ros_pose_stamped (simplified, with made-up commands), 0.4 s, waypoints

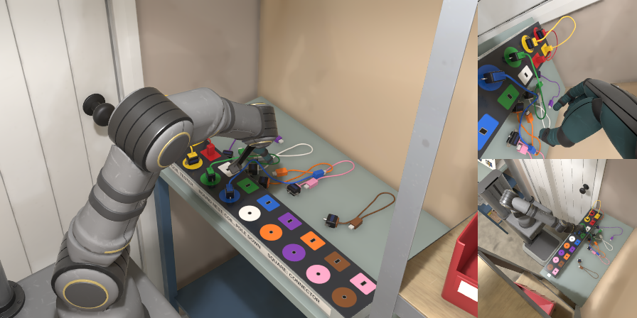R 504 128 1003, 45 -9 -89, 21 98 1, 21, tips 12 16 104, 13 63 105, 5 36 62. Base. Camera -161 -624 1838, 48 60 -65, 79 -62 1
pose: {position: {x: 0.5041, y: 0.1284, z: 1.0030}, orientation: {x: 0.104, y: 0.966, z: -0.020, w: 0.234}}
gripper: {position: 0.0207}
thumb: {thumb_x: 0.0120, thumb_y: 0.0163, thumb_z: 0.1044}
index: {index_x: 0.0129, index_y: 0.0628, index_z: 0.1050}
middle: {middle_x: 0.0055, middle_y: 0.0364, middle_z: 0.0621}
base: {forward: 0.0000, left: 0.0000, turn_left: 0.000}

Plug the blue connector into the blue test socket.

pose: {position: {x: 0.5073, y: 0.1319, z: 1.0007}, orientation: {x: 0.103, y: 0.967, z: -0.021, w: 0.233}}
gripper: {position: 0.0210}
thumb: {thumb_x: 0.0121, thumb_y: 0.0158, thumb_z: 0.1043}
index: {index_x: 0.0121, index_y: 0.0632, index_z: 0.1050}
middle: {middle_x: 0.0055, middle_y: 0.0369, middle_z: 0.0619}
base: {forward: 0.0628, left: 0.0624, turn_left: 0.003}
